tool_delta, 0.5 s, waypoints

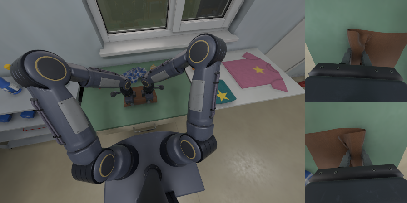R -33 654 387, -5 100 -1, 18 0 -98, 33. L -148 653 365, 6 100 0, -17 1 99, 29. Base. Head -10 60. Camera 1432, 0 87 49, 100 0 0

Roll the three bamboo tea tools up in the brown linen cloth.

R500500500500500500497 L500499500501500500492 B500500500
